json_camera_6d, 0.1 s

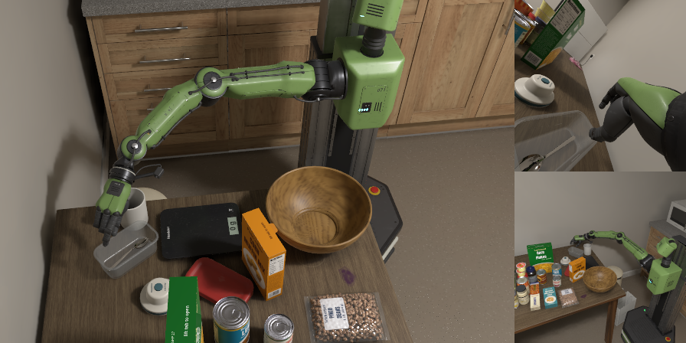R -364 160 1415, -25 92 30, -9 28 -96, 29, tips 15 17 124, 15 77 125, 7 44 75, -10 40 66. Camera 1255, 2 -69 -72
{"arm": {"position": [-0.364, 0.160, 1.415], "rotation": [0.964, 0.267, -0.012, -0.089, 0.281, -0.955], "gripper": 0.029, "thumb": [0.015, 0.017, 0.124], "index": [0.015, 0.077, 0.125], "middle": [0.007, 0.044, 0.075], "ring": [-0.010, 0.040, 0.066]}}

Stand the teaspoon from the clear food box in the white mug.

{"arm": {"position": [-0.355, 0.158, 1.431], "rotation": [0.981, 0.195, 0.011, -0.088, 0.492, -0.866], "gripper": 0.029, "thumb": [0.015, 0.017, 0.124], "index": [0.015, 0.077, 0.125], "middle": [0.007, 0.044, 0.075], "ring": [-0.010, 0.040, 0.065]}}
